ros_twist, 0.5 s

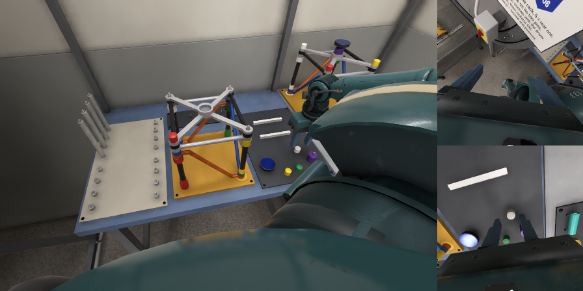R 253 -573 47, 0 1 -100, -51 -86 -1, 40. L 107 322 525, 54 -2 -84, 9 -99 8, 110. Base. Head -42 48. Camera 88 -53 555, 50 -45 -74, -67 -74 0

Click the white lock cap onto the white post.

right_twist: {linear: {x: 0.001, y: -0.001, z: -0.028}, angular: {x: 0.00, y: 0.00, z: 0.00}}
right_gripper: {position: 0.040}
left_twist: {linear: {x: 0.000, y: 0.000, z: 0.000}, angular: {x: 0.00, y: 0.00, z: 0.00}}
left_gripper: {position: 0.110}
cmd_vel: {linear: {x: 0.000, y: 0.000}, angular: {z: 0.000}}
head: {pan: 0.00, tilt: 0.00}
